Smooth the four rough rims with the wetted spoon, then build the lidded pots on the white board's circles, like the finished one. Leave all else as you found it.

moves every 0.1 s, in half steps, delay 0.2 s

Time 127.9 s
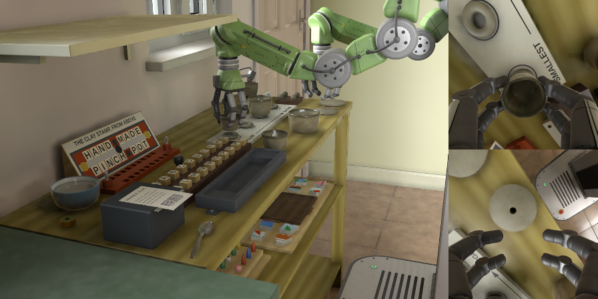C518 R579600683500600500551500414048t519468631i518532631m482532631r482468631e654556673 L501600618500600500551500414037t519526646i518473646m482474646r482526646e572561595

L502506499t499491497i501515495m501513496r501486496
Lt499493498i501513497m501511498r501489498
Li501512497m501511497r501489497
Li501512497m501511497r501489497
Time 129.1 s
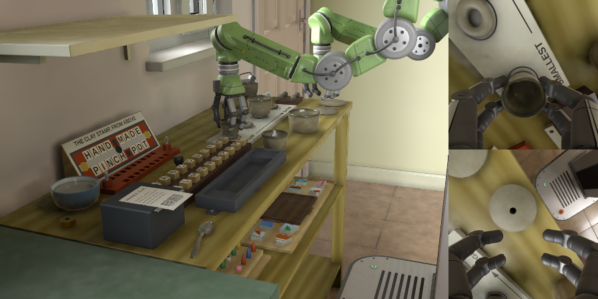C518 R579600683500600500551500414048t519468631i518532631m482532631r482468631e654556673 L501602618500600500551500414041t519528647i518471647m482472646r482528647e572562595

L502490499t500511500i500489500m500489500r500512500
L502484499t500515500i500485500m500485500r500516500
L502470499t500514500i500486500m500485500r500515500
L504460499
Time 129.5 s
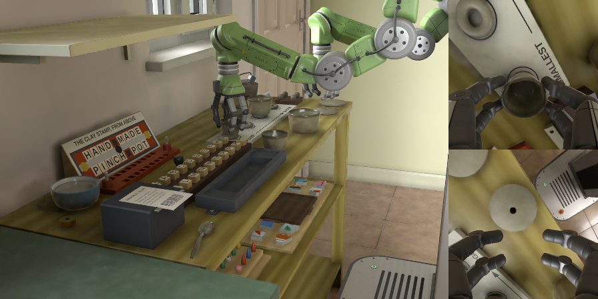C518 R579600683500600500551500414048t519468631i518532631m482532631r482468631e654556673 L501602618500600500551500414057t519537647i518463647m482464647r482536647e572561595

L507458496i500495500
L518466490501500497500
L540476475
L563486462503500495500
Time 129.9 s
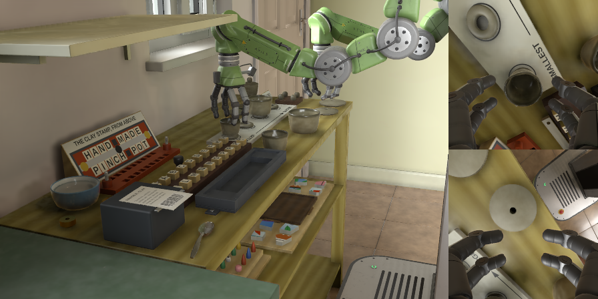C518 R579600683500600500551500414048t519468631i518532631m482532631r482468631e654556673 L502594617499600500551500414080t519548647i518452647m482452647r482548647e572557595

L583496449504500492500
L590504441505500490500
L588514433507500487500
L579518430506500486500
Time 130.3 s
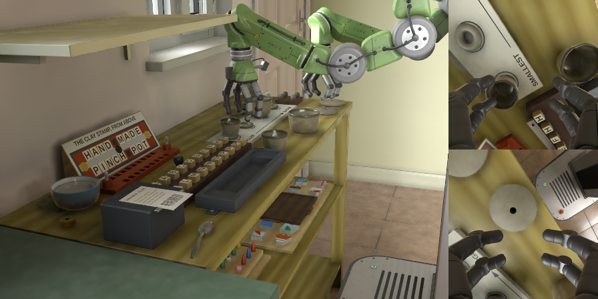C518 R579600683500600500551500414048t519468631i518532631m482532631r482468631e654556673 L513592610502600502551501414080t519548647i518452647m482452647r482549647e582556591

L559516442506500486500
L541510456503500489500
Re500502500 L522504476502500493500e517476495
hold
